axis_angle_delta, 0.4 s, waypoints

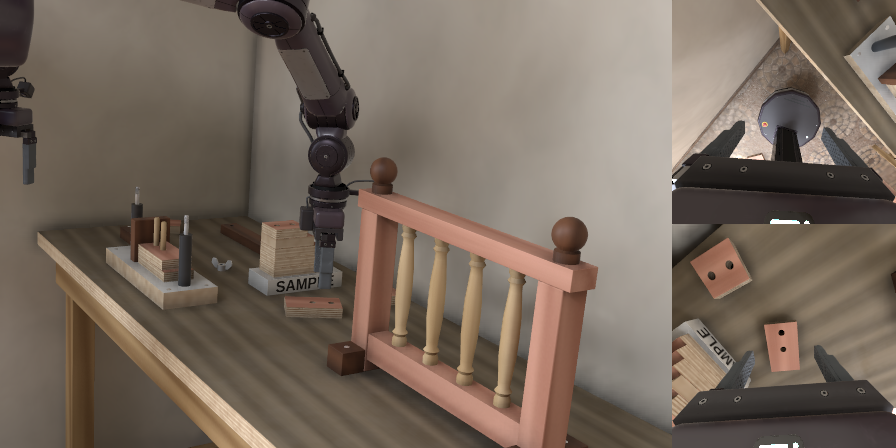R 483 -426 72, -1 0 -100, -78 -62 0, 85. L 272 143 179, 0 -1 -100, 24 -97 0, 110. Base. Camera -808 -1242 540, 83 51 -24, 54 -84 7

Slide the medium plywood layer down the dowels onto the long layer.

right position: 0.5 0.0 -3.6; rotation: 0.06 -0.26 0.96 0.6
left position: -0.1 0.0 0.0
base: 0.0 0.0 0.0
